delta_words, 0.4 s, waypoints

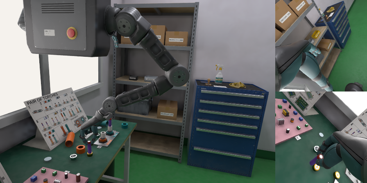R -224 465 836, 0 100 0, -100 0 -8, 11, tips 15 33 124, 24 59 126, 6 59 125, -10 42 56. L -217 -25 1529, -1 100 0, -77 0 -64, 96, tips 15 12 123, 21 -106 124, 4 -106 125, -13 -107 122. Base. Camera 563, 1 22 97, 100 -4 0

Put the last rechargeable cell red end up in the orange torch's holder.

R right 21 up 31 away 95 cw 3 close 11t501510497i499494498m500495498r499500500 L right 0 B500500500
